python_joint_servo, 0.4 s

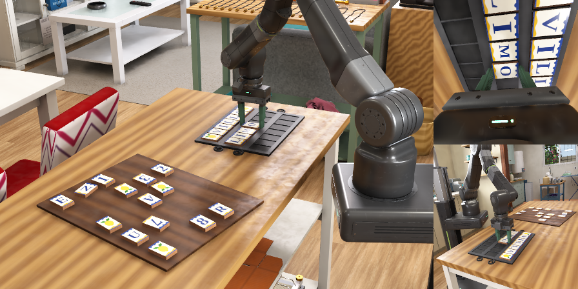R joints 48 55 76 1 51 64, 388 -449 23, -1 5 -100, 92 -38 -3, 55. Torso joints 456. Camera 353 1395 834, 7 -90 -43, -100 -7 -2
arm.servo_j([0.830, 0.961, 1.329, 0.026, 0.893, 1.113])
arm.gripper.move(0.055)
torso.move(0.456)

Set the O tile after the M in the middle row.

arm.servo_j([0.823, 0.955, 1.364, 0.005, 0.824, 1.126])
arm.gripper.move(0.042)
